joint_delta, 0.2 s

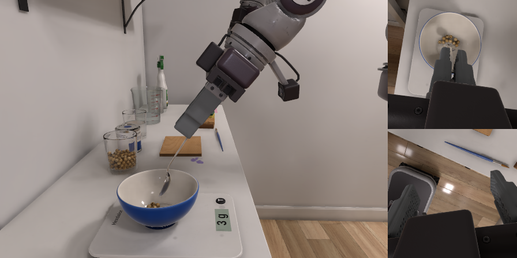R joints 11 7 32 80 14 49 -53, 505 -234 277, 22 14 -97, 56 -83 1, 94. L joints -1 19 50 66 2 7 -2, 631 183 181, 62 -1 -78, -1 -100 1, 8. Torso joints 721. Camera 606 557 285, 4 -96 -28, -100 -4 0

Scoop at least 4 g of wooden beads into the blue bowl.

R500498500501500500499500 L500473496514496511504492
